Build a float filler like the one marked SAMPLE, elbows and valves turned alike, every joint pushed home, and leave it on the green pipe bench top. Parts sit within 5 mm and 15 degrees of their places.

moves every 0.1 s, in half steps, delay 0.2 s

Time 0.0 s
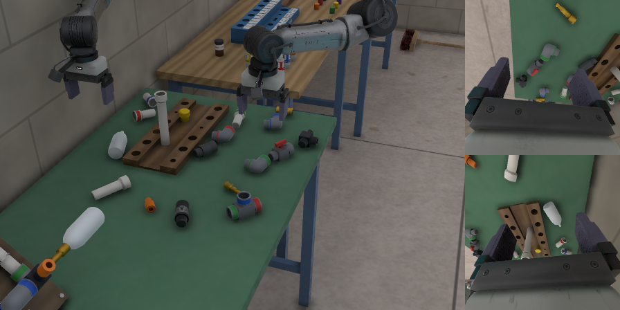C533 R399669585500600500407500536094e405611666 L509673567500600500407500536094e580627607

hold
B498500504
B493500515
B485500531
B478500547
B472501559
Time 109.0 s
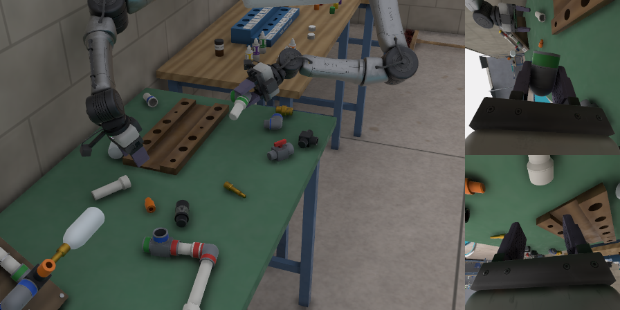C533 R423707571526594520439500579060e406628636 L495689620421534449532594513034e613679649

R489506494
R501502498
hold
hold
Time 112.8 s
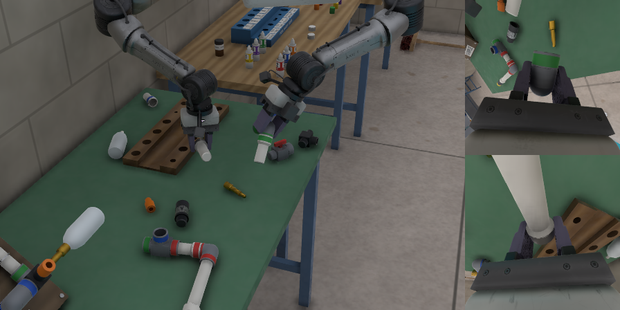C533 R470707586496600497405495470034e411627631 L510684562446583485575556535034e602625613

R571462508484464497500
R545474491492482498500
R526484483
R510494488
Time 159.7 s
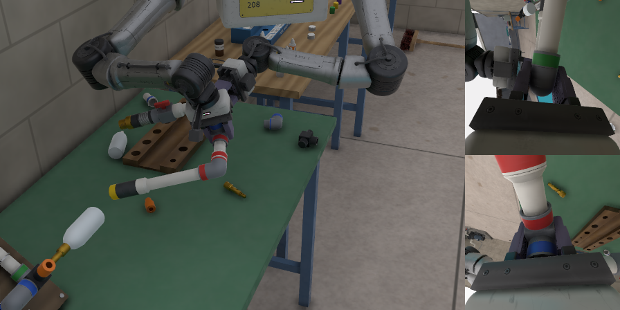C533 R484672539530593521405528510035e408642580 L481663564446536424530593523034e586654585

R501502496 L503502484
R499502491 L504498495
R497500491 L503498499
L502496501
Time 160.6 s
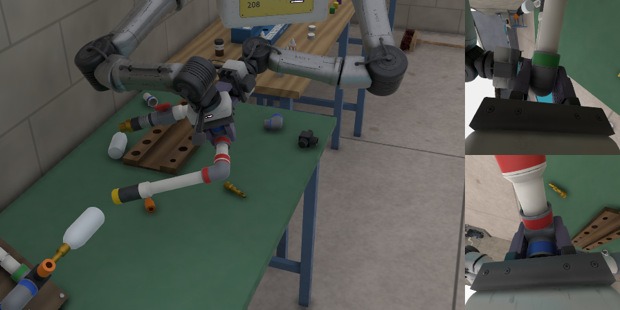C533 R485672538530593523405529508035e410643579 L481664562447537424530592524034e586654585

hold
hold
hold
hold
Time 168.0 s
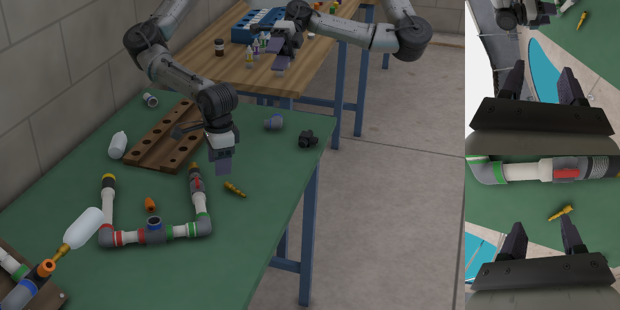C533 R482699546499600500471499596054e434645612 L519658613460537416526592528053e617654639

hold
hold
hold
R495502509502486501506 L500502500501502496500
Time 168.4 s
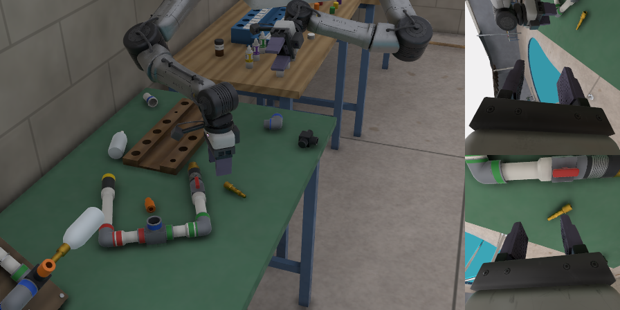C533 R482699547499600501471499596054e434645612 L519658614460537416526592528053e617654639

R488502519504468501500 L501504498504504493500
R477504535506444502500 L503508497507506485500
R469506547508426500500 L505512497510508480500
R470508556511416499500 L506514495514512475500
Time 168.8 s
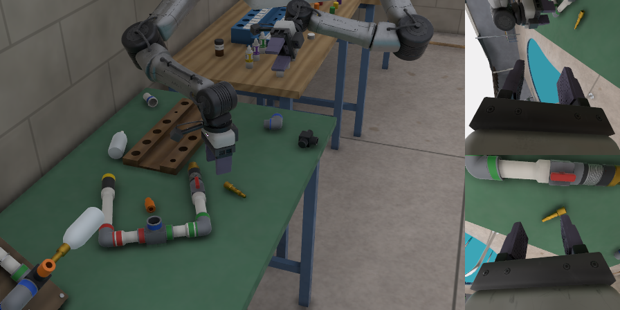C533 R480699550499600502457498590058e433644613 L519658614460540418530591529053e617653638

R474508557511414499500 L508518494516516469500
R480506557511412497500 L509520492518518468500
R483508560511412497500 L511520493521518467500
R489508562512412495500e469480520 L510520495523520467500
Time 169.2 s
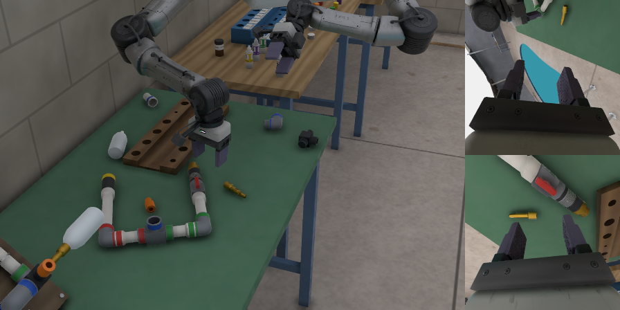C533 R474700561496600507414493550060e425642618 L521662613462555426549580534053e618647635

R495506563511412493500 L510520495524522470500
R501506565511412491500 L511522493525524472500
R504508566511412491500 L510522495527524475500
R510508568512412489500 L510522495528526477500
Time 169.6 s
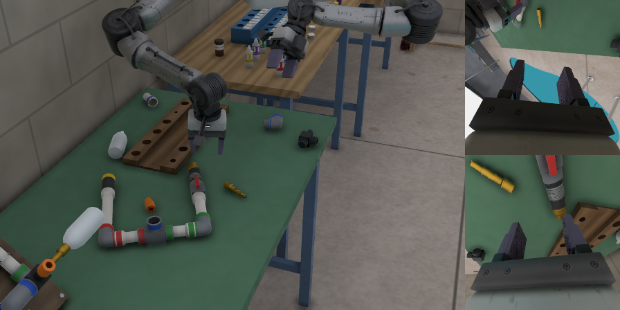C533 R472702573494599511401495490060e418638622 L523666611466574442570561537053e619638631

R516506570512414489500 L510522495529526480500
R522506572512414487500 L513524493530528484500
R527508574511414487500 L513524493531528489500
R533508575511414485500 L513522493532528493500
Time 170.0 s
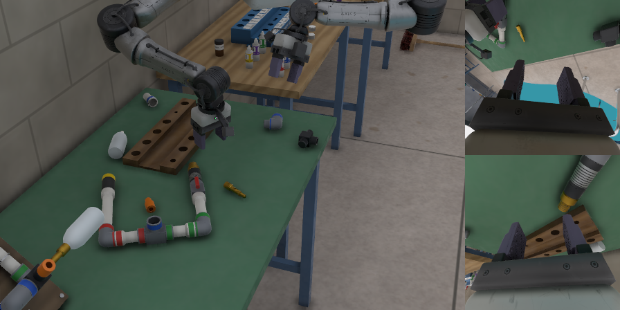C533 R475703588493599515426505433060e414637626 L525671610470589464585542532053e620631629

R539508577512414483500 L510522495532528498500
R545506577510414482500 L511524493533528502500
R550508581508414482500e513512493 L511524493533526508500
R558508583508414480500 L511522493531524514500
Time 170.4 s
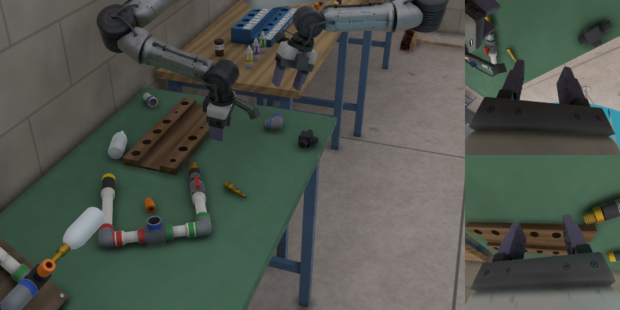C533 R482705603494598518479517404060e413637628 L527676609469595491592532523053e621629629

R562508584509414478500 L509524492529522520500
R569508589509414478500 L510524488526520525500
R574506590507416477500 L510522488524516531500
R582506593508416475500 L510522488521512534500
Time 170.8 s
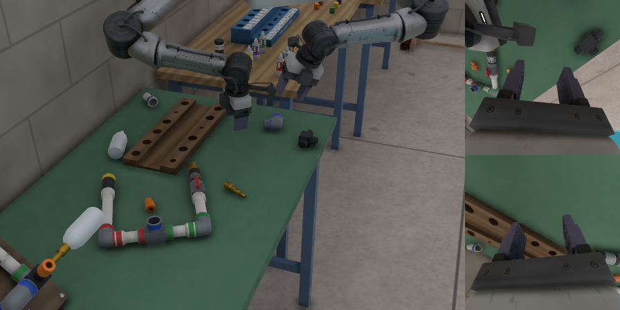C533 R494707620496598521541520411060e417641626 L529680607460590518591538515053e622635631

R586508592506418475500 L507520490516508535500
R590508593504418474500 L506518489511506531500
R591506589504424474500 L505514491506502527500
R574504571502440480500 L504508493504500520500
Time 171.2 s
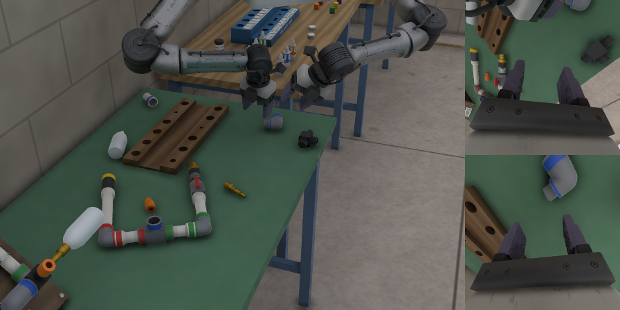C533 R510708640499597523586512451060e428652622 L530684605442574533581557514053e624645636

R550504549502460486500 L504506495502500513500
R524502524502480492500
R508500507501492496500
hold
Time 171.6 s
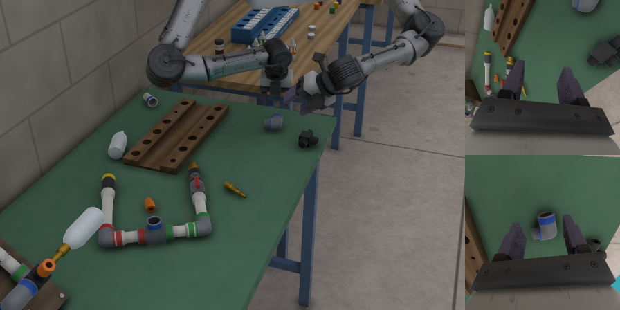C533 R524709653503597526599501488060e443662619 L532686603433565536573566515053e624651640

hold
R499518502
R499536504
R500554506
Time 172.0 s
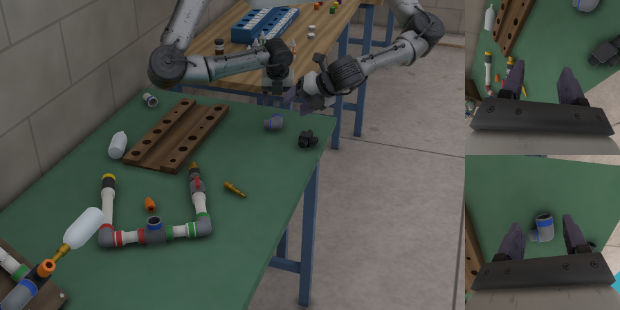C533 R524709653503597526599500490060e445662618 L531686603433565535573566515053e624652640

R503562505
R501558504
R501546504499502502460
R499526502499502502460
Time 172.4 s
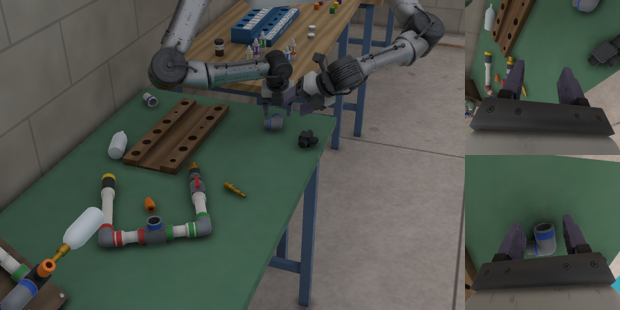C533 R525720654503597526599500490060e445666621 L531686603433566535573566515053e624652640

R499512502500500500460
hold
R500500500500500500460
R500500500500500500460
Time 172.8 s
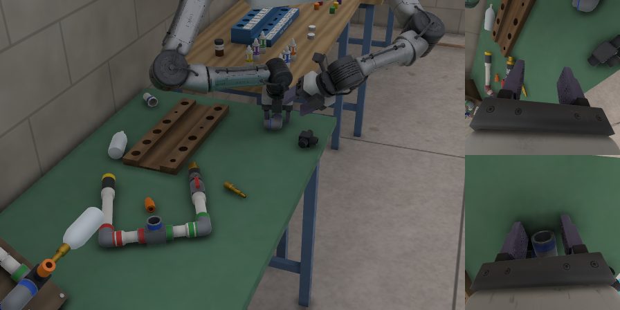C533 R525725655503597526599500489049e445668623 L531686603433566535573566515053e624652640

R500500500500500500465
hold
R500500500
hold
hold
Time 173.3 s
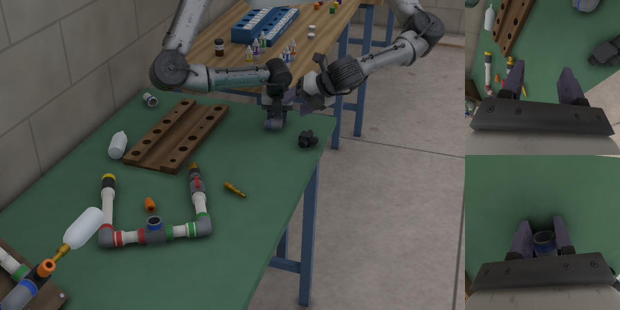C533 R524725655502597526599500489034e445668623 L531686603433566535573566515053e624652640

R500488500 L497500497501498503497
R500474500 L494500494501498504500
R499456497 L490500491500496508500
R499444491501498496500 L488500490499496510500
R493438468501492484500 L487502489501496511500
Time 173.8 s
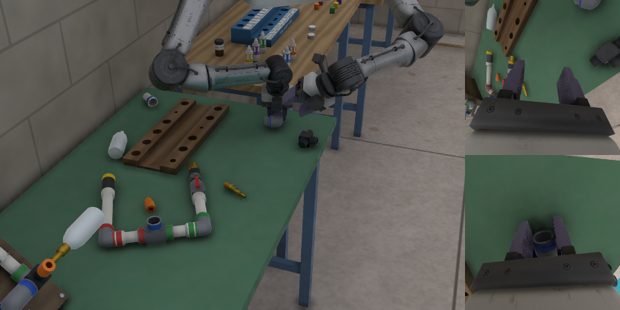C533 R525722655502597526599500489034e445667623 L531686602432564535572568516053e624652640

R483438442503484470500 L482504490501496511500
R469440411506474454500 L478504489499496510500
R465442391508468442500 L478506491499496510500
R465446384507470437500 L481508494500496506500
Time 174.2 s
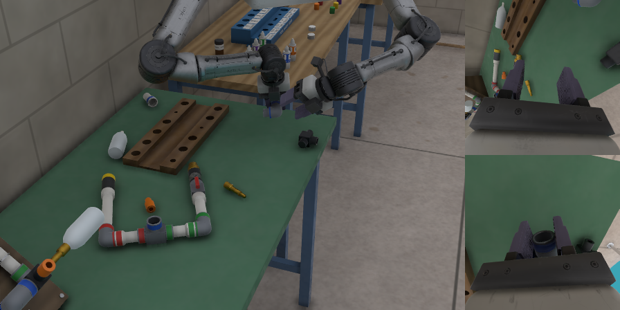C533 R522710647514595528599486497034e438659620 L528687600426559533566573518051e622655641

R467448391504472440500 L484508499501496504500
R474456410504476449500 L485508502
R482466431502480461500 L488510505499500502500
R490480459501488477500 L490508505
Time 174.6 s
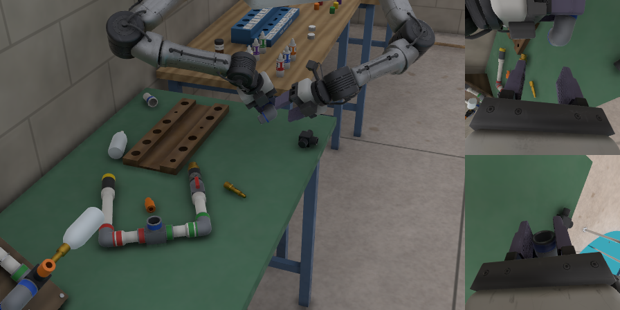C533 R515698624545581538583447515034e419640622 L524688599422555531562576520050e619657642

R497492484501494490500 L492506506
L492504504
R501500503 L495504503e499496496
hold
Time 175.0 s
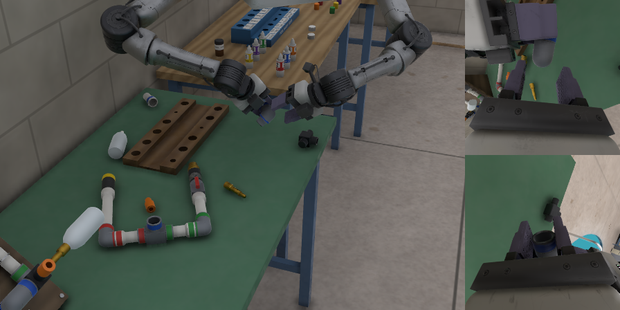C533 R513695617553573543573435520034e416637624 L521690600422555531562576519050e617659642

hold
hold
hold
L488506505
L479514508499500497500
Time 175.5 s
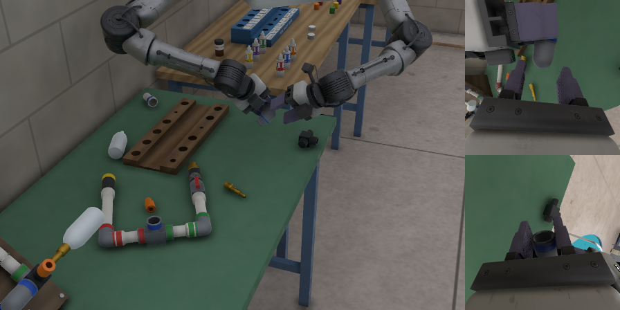C533 R513695617553573543573435520034e416637624 L521690600422555531562576519050e617658642

L469522513
L467522513
L469520511
L479516508500500500460
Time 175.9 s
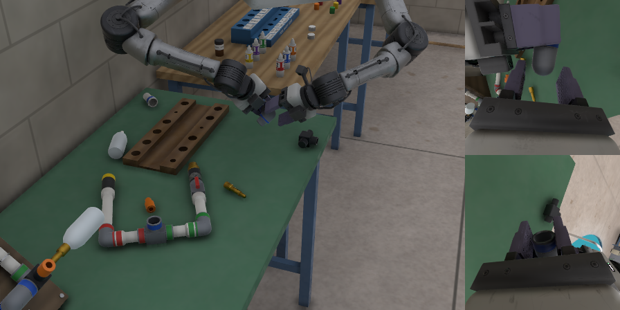C533 R513695617553573543574435520034e416637624 L516693602423556531562576519050e614659642

R500500500 L487510507500500500460
L495504503500500500460
L497502501500500500460
L500500500500500500464
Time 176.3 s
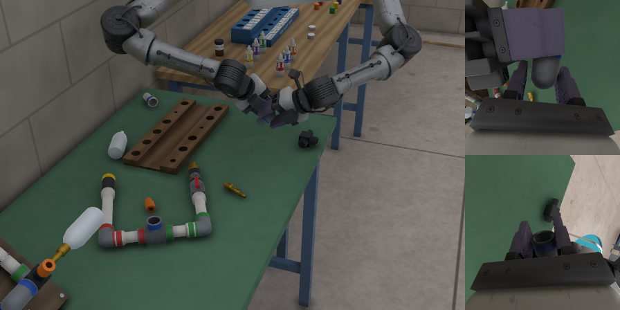C533 R513695617553573543574435520034e416637624 L512696604423556531562576519040e610661642

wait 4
R500500500500500500519
hold
hold
hold
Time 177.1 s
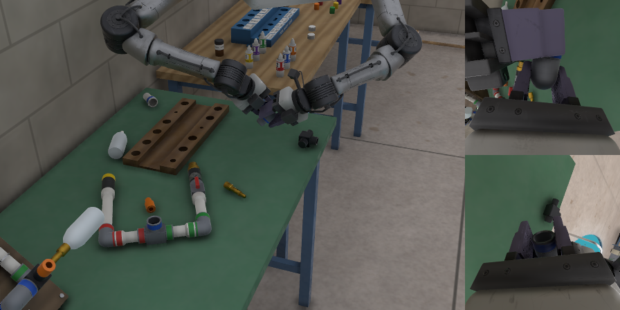C533 R513695617553573543574435520034e416637624 L512696604423556531562576519033e610661642

hold
hold
R497496497
R492490493
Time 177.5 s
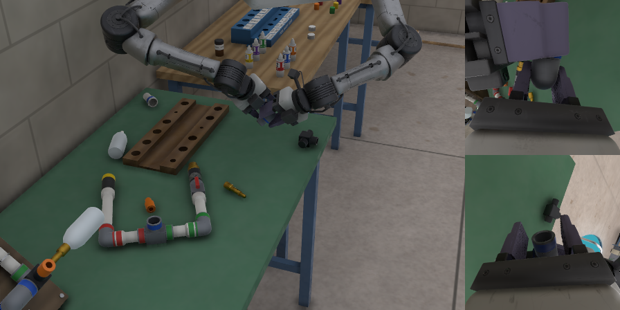C533 R513695617553573543574435520053e416637624 L512696604423556531562576519033e610661642

R485478487
R476466482
R470460476
R469456473
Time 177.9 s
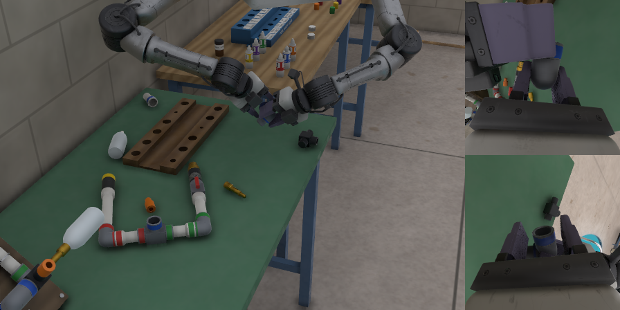C533 R511692615553573543573435520053e415636625 L512696604423556531562576519033e610661642

R475464486499504504524 L503494490500498500500
R489480507497510510500 L509484478501496498500
R514506536494520519500 L521466454499494497500
R539532563492530531500 L534448431497492497500e508458473
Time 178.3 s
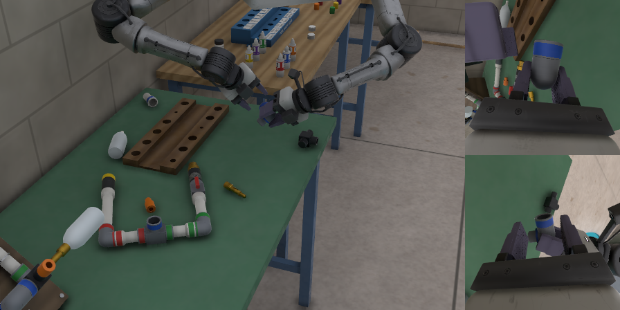C533 R506684612552574542575437519053e411630627 L513695603423556530562576519033e610661642

R559550573490536539500 L541438416497490497500e508448469
R573556563487540540500 L542438415497490497500e503448470
R581558542487544540500 L534444425497492497500e498456474
R592560521486548544500 L527456441497492497500e498464479
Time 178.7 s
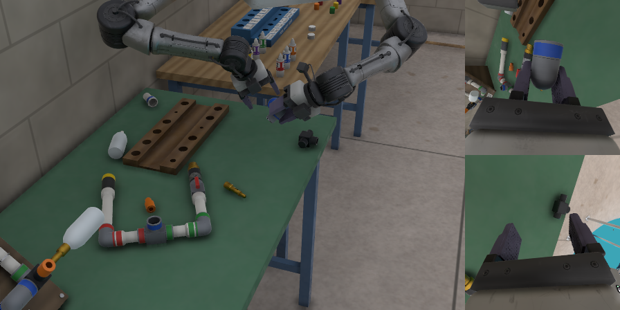C533 R514691624541587527590456505077e414633624 L519685589422558525563575522033e611654637

R600562496486550546500e659602449 L518470462
R603558474484546543500 L510486480
R591550464488540538500
R568534465491528529500
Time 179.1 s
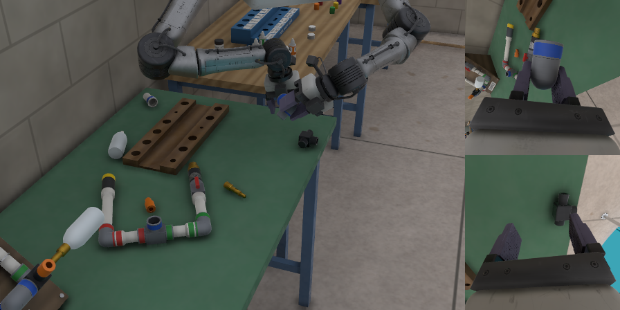C533 R533704627518598508596484476077e440652613 L525677578422560520563574523033e611646633

R543520471495518517500
R519510485496508507500
hold
R498500499500500500500
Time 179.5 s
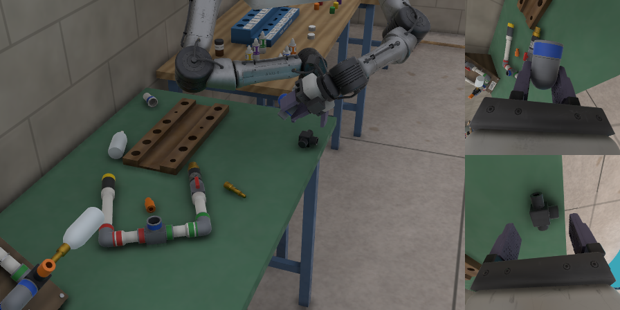C533 R546710620501600500592499460077e464661609 L525677578422560520563574523033e611646633

hold
hold
R500516500 L500498500
R500536500
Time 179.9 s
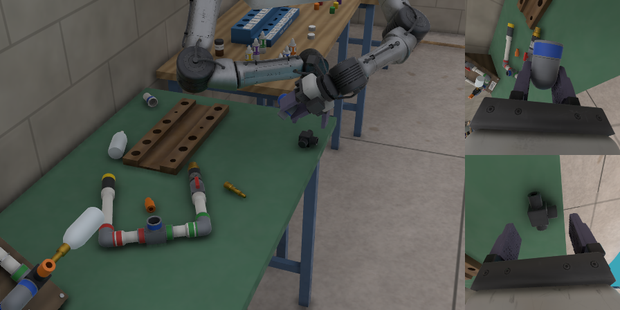C533 R546710620500600500591500459077e465661609 L525677578422560520563574523033e611646633

R500556500
R499562497
R499558497
R500546500500502500460
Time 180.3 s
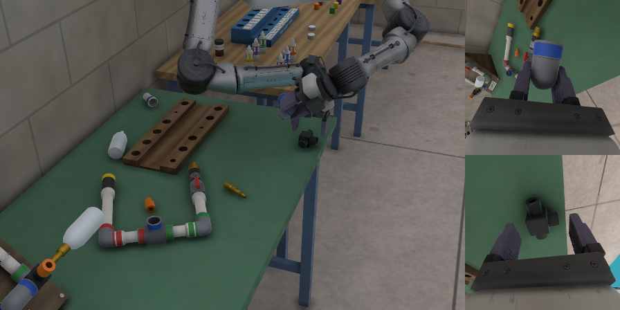C533 R546718620500600500591500459077e465663610 L525676578422560520563574523033e611646633

R500528500500502500460
R500512500500500500460
hold
R500500500500500500460
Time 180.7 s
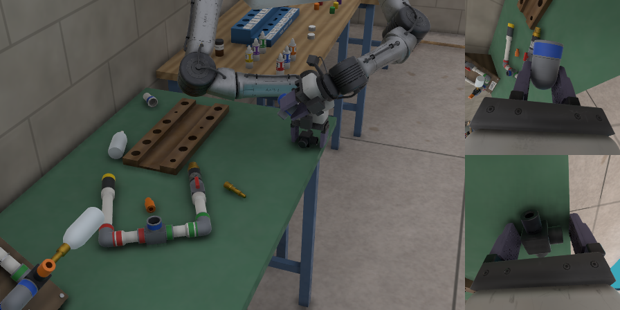C533 R546726620500600500591500459076e466666613 L525676578422560520563574523033e611645633

R500500500500500500460
R500500500500500500460
R500500500500500500490
R500500500500500500490
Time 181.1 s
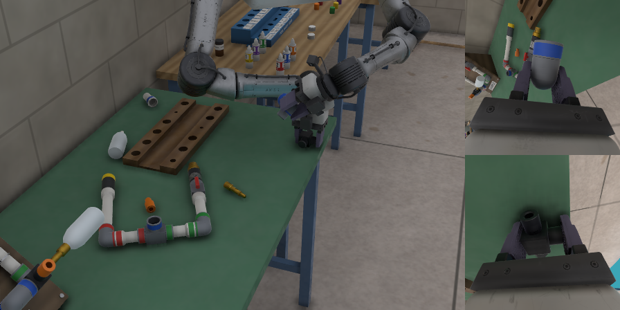C533 R546727620500600500591500459053e466666613 L524676578422560520563574523033e611646633

R500500500500500500490
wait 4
R500488500 L498504499497498501500
R500474500 L497508501497496503500
R499456502 L494514505494494505500
R494444505499496497500 L492518506489494507500
R474440517498486493500 L489524507485492508500
R449444530497470484500 L487528507484490510500
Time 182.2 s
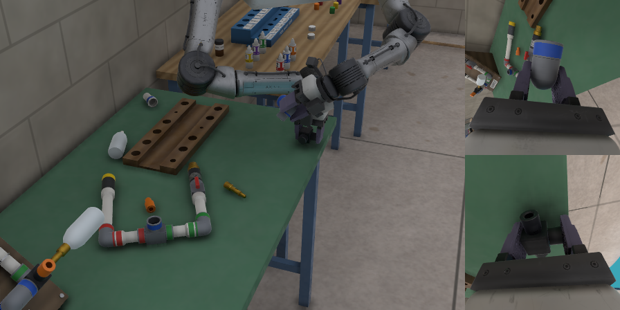C533 R546722620500600500591500459053e465665612 L524678578421559517561576523033e612647634

R420450542493452475500 L485530508484488510500
R400452538492436466500 L485530508484488510500
R393450515491426462500 L487526507484490510500
R398448483491424462500 L490522505487492508500
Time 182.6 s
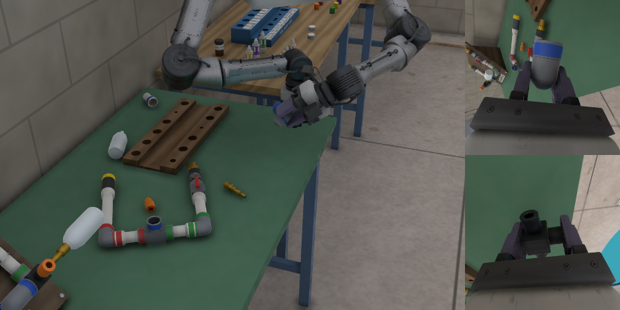C533 R537710625511599498597488478053e451658612 L522683579417555505555582518033e614654638

R419452451490430465500e377382537 L495514503492494506500
R439458433491440468500e415396530 L497508503495496503500
R459464422494450473500 L500504500
R477468419494462479500 L500504500
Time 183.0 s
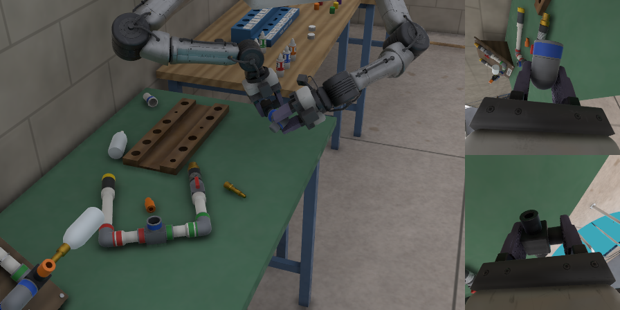C533 R516700624537593504589464529053e420637619 L519688581414550495549586514033e615660642

R496476427496474486500
R509486450
R514494475
R509498492
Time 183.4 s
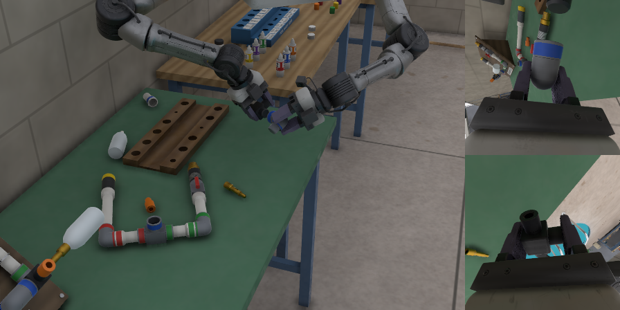C533 R511693608548587513570453553053e414626621 L519689581413550494549586513033e615660643

hold
hold
R502498492500498500500
R507498485
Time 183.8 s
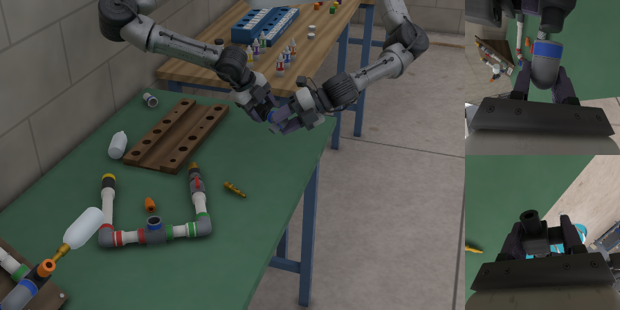C533 R513692605549586514569453554053e416626620 L519689581413550494549586514033e615660643

R510496480
R512496481
R513496479
R513494479
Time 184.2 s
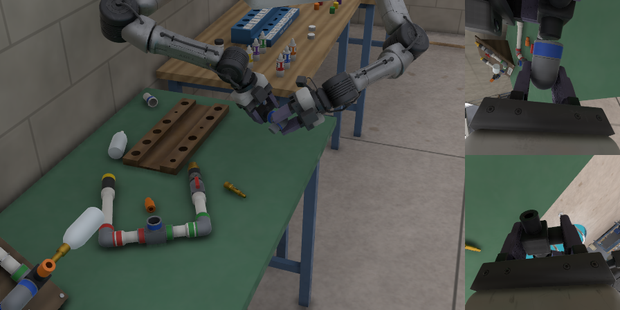C533 R514692602548586514569452555053e417627618 L519689581413550494549586514033e615660643

R512494483 L496500505
R509496484 L493502510
R509498486 L491504516
R512496483498500499500 L485504521
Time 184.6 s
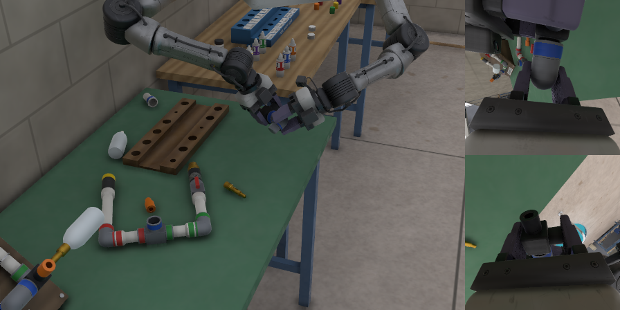C533 R516691598548586514569453555053e420627616 L519689581413550494549586514033e615660643

R514494477 L481504526
R513492473 L476504530e499502502
R513492471 L473504531
hold
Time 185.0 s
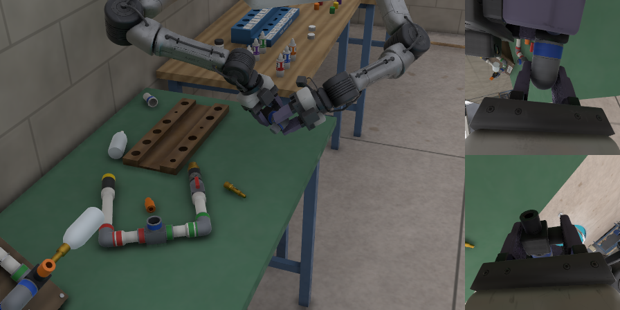C533 R517691598548587515568453555053e421627615 L520689581414550492548586514034e616661643

hold
hold
R506494481 L476502524
R499496489 L481500515
R495498496 L487500507
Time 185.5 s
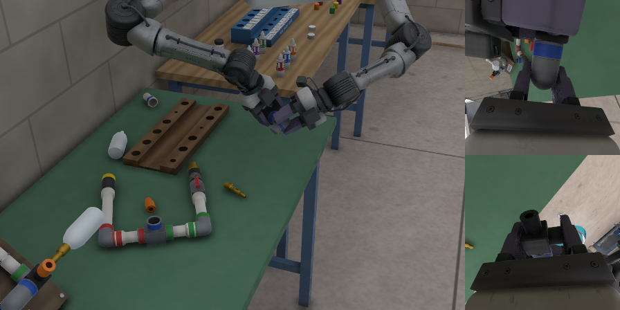C533 R517691598547587516568452555053e421628615 L520689581414550491548586514034e617660643

R492500504 L496498499
R496500505 L503498497
hold
hold
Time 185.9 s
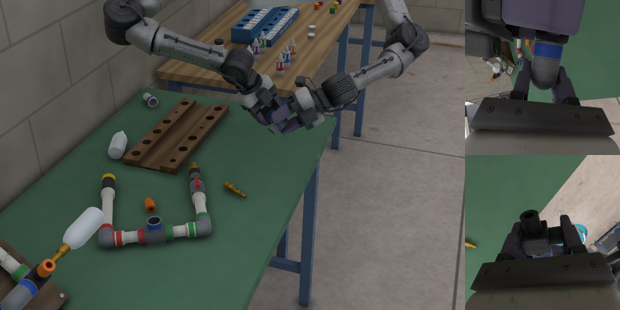C533 R516691598548586514569452554053e420627616 L519689581414550493549586513034e615660643

hold
R496502505498498499519
hold
hold
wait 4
